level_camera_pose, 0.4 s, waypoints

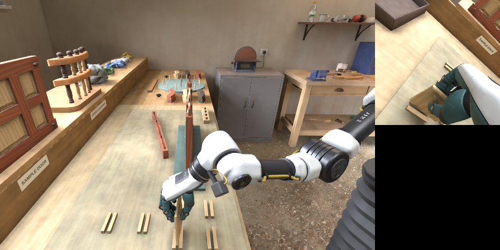R -23 467 399, 0 100 0, -100 0 -5, 10, tips 16 34 124, 20 60 126, 4 59 125, -13 57 122, -28 55 109. Base. Camera 598, 0 44 90, 100 -1 0
R494617350500600500400500495010t500500500i500500500m500500500r500500500l500500500 B500500500

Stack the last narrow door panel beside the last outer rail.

R486584348499600503401499489000t501522492i500486495m500495498r500498499l501500500
